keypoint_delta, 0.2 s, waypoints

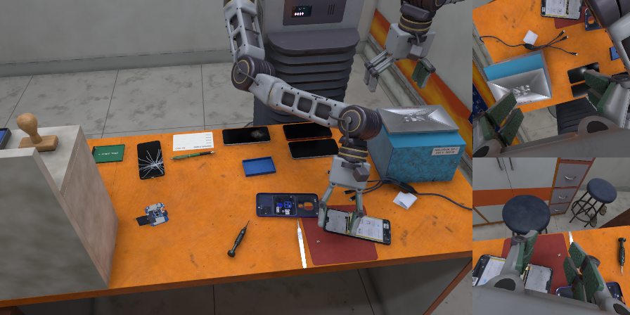R 227 700 491, -19 77 -61, -95 0 30, 59. L 382 509 761, 0 100 0, -99 0 -11, 112. Camera 779, -1 71 71, 100 1 0

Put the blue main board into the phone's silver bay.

R451499503489505502487506521 L500500500500500500500500500
